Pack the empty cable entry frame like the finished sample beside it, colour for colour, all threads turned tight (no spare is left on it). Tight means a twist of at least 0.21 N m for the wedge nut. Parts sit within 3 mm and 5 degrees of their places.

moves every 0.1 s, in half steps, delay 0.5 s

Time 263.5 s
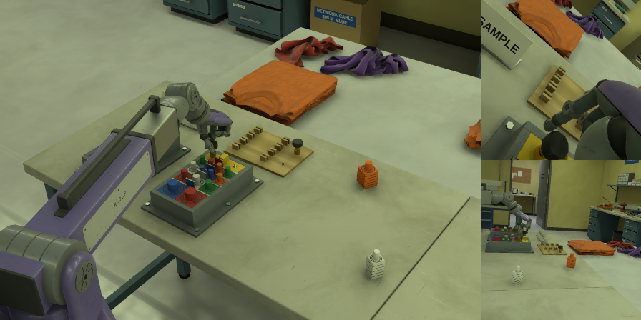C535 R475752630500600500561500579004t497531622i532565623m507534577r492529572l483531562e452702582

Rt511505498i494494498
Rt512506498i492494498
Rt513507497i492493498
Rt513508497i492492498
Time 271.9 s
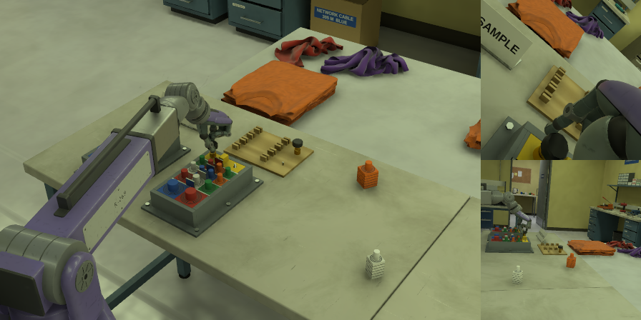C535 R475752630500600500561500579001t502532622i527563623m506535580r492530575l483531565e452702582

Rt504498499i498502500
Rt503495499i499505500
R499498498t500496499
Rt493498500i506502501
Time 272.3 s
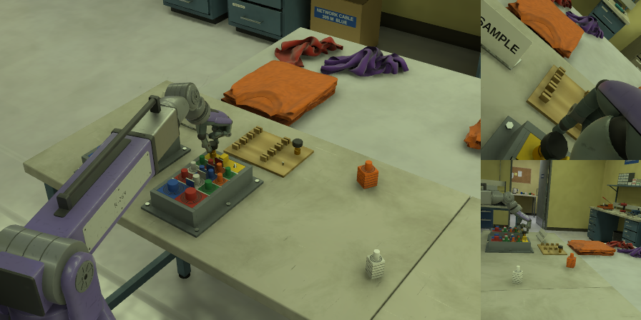C535 R475752630500600500561500579008t512528622i517568623m506535580r492530575l483531565e452702582

Rt485502500i513498500
Rt482507500i517493500
Rt487509500i513491499
Rt496510500i504491499
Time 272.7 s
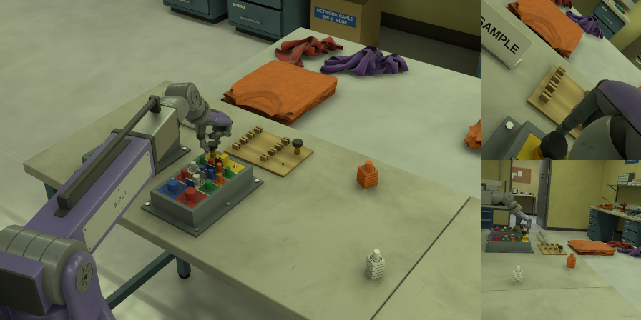C535 R475752630500600500561500579013t517525622i515570623m506535580r492530575l483531565e452702582

Rt504511499i496490498
Rt508511499i493489498
Rt509507499i494492498
Rt509506499
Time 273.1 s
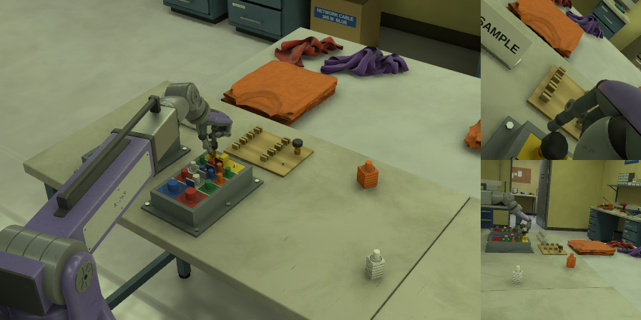C535 R475752630500600500561500579009t500527622i530568623m506535580r492530575l483531565e452702582

Rt510505499i494493499
Rt511506498i493494498
Rt512506498i492494498
Rt513507497i492493498
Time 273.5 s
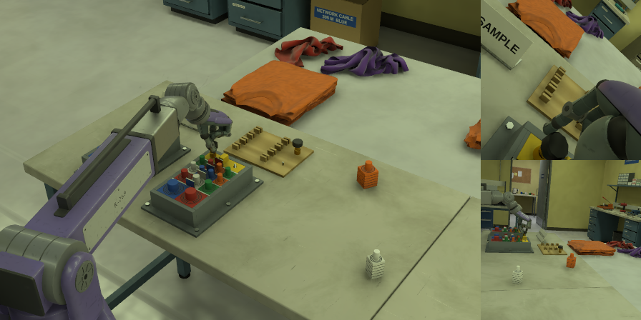C535 R475752630500600500561500579000t499535622i530561623m506535580r492530575l483531565e452702582

Rt513508497i493492498
Rt512510497i494491498
Rt509511497
Rt504499500i497501500
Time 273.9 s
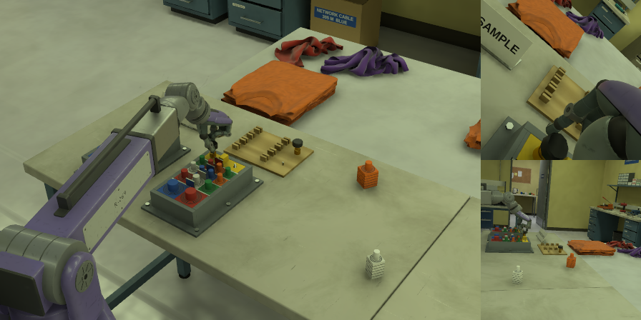C535 R475752630500600500561500579003t503532622i526564623m506535580r492530575l483531565e452702582

Rt502496499i499504500
Rt501496499i499505500
Rt496497500i503503501
Rt489500500i511500501
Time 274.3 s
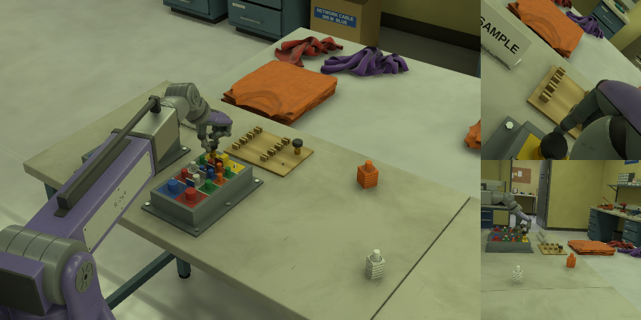C535 R475752630500600500561500579008t513528623i516568623m506535580r492530575l483531565e452702582

Rt483505500i516495500
Rt484509500i515492499
Rt492510500i508491499
Rt501511499i499490498
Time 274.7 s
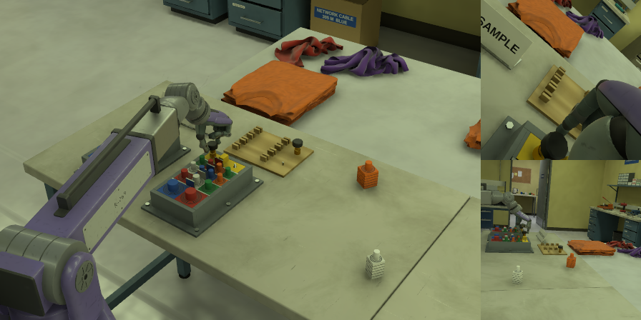C535 R475752630500600500561500579014t516524622i515571623m506535580r492530575l483531565e452702582

Rt508511499i494489498
Rt510508499i494491498
Ri495493499
Rt509506499i494493499
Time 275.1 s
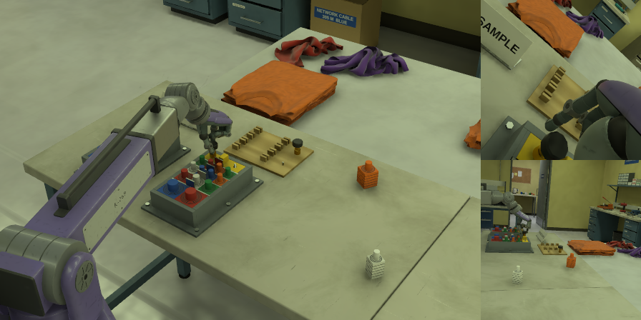C535 R475752630500600500561500579006t498529622i532566623m506535580r492530575l483531565e452702582

Rt510505498i493493498
Rt511505498i492493498
Rt512506497i492493498
Rt512508497i492492498
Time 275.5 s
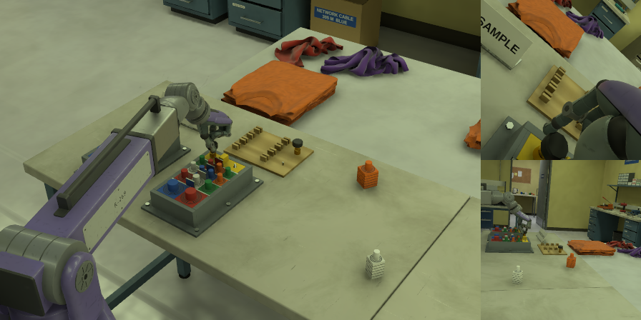C535 R475752630500600500561500579000t500535622i530561622m506535580r492530575l483531565e452702582

Rt512509497i494491498
Rt511510497i496490498
Rt506500500i497500500
Rt503498499i498502500
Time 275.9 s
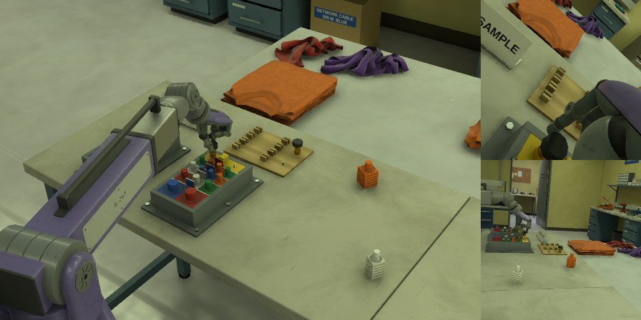C535 R475752630500600500561500579004t505531622i525565623m506535580r492530575l483531565e452702582

Rt502496499i499505500
Rt499497499i501504500
Rt492499500i508502501
Rt485503500i514497500
